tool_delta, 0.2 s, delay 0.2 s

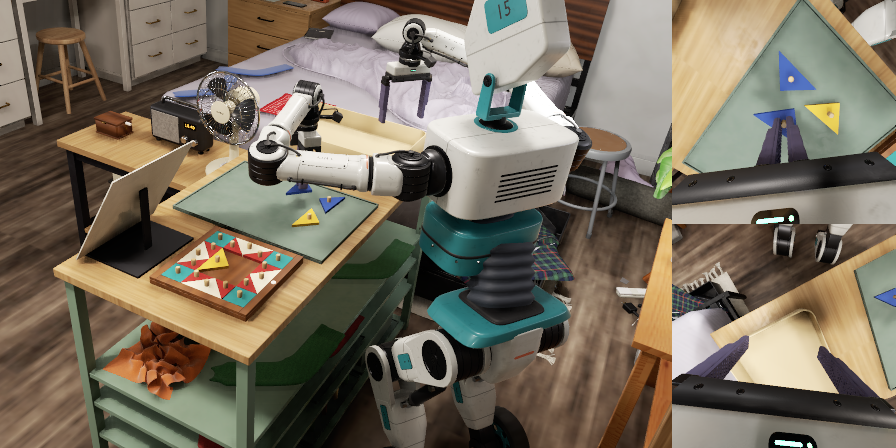R 262 726 1833, 0 100 0, -89 0 -46, 128. L -24 835 1561, 0 100 1, 36 1 -93, 10. Base. Camera 1687, 4 52 85, 100 -8 0

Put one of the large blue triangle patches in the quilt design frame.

R500500500500500500500 L415583494500500453490 B500500500
